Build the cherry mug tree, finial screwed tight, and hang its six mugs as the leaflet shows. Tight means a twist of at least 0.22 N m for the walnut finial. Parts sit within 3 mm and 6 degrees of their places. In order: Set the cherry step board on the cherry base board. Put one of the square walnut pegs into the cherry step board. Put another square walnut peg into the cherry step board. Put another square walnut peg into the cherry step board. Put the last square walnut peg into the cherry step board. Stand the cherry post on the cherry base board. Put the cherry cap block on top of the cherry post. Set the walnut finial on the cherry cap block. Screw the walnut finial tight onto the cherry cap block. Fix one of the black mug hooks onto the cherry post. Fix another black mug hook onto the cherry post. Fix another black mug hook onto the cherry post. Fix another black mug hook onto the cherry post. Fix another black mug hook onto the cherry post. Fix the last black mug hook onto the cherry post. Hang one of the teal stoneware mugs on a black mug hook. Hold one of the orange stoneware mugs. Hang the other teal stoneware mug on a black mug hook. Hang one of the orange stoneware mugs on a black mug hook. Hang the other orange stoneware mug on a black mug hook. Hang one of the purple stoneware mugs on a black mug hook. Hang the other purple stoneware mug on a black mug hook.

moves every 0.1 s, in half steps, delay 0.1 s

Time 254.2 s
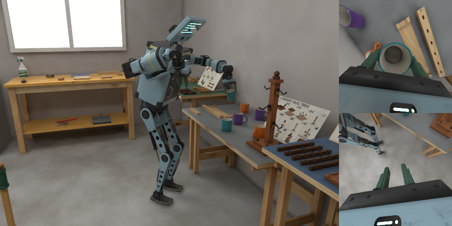C517 R521578613520589540589500455032e444555624 L637630804521597487413525542080e587570875

L466446414524516471500e556524436
L472454431519512475500e550522437
L480468452514508482500e538516449
L489486476e519508471
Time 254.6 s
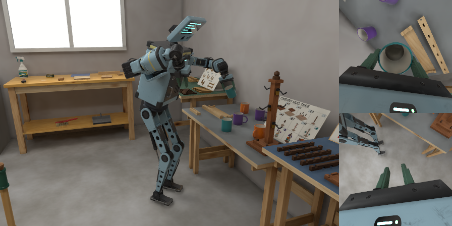C517 R521578612520589540589500455032e444555624 L631620788539592499423533555079e597575863

L497494493502502499500
hold
hold
hold
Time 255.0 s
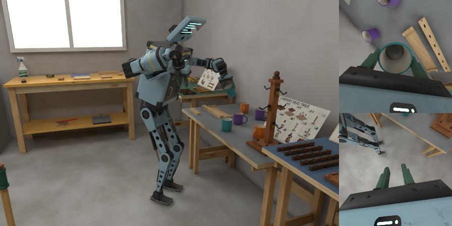C517 R521578613520589540589500455032e444555624 L630619786540592500424533556079e598575862

hold
L500500500
hold
hold
L499498498
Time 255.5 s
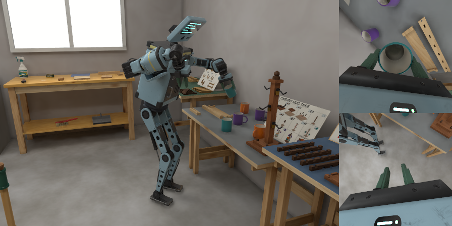C517 R521578613520589540589500455032e444555624 L630619786540592500424533556079e598575862

B501499500
B503496500
B505493500
L501498497 B508489500
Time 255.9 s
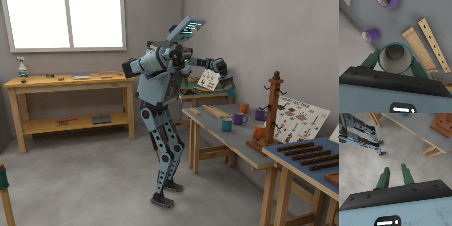C517 R521578611520589540589500455032e444555622 L630619784540592500424533556079e598575860

B511486500
B513483500
B515480500
B517476500
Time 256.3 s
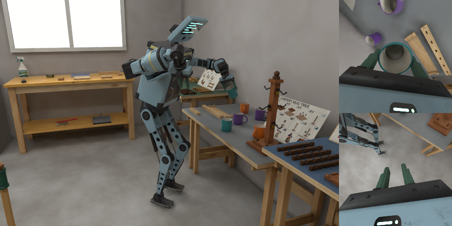C517 R523578602520589540589500455032e446555613 L632619775540592500424533556079e600575851

B519474500
B520472500
B522469500
B524467499
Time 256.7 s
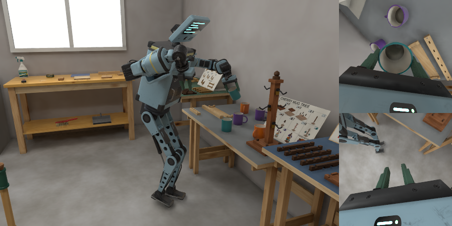C517 R525578587520589540589500455032e448555598 L634619760540592500424533556079e602575835

B525466499
B526464500
B527463500
B528462500
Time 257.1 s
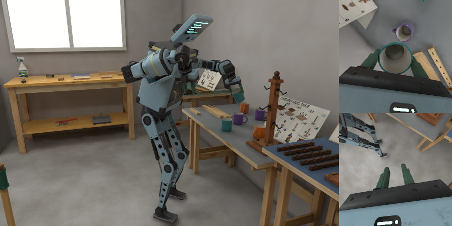C517 R528578567520589540589500454032e451555579 L637619740540592500424533557079e605575816

B528462500
B528462500
B528462500
B528462500
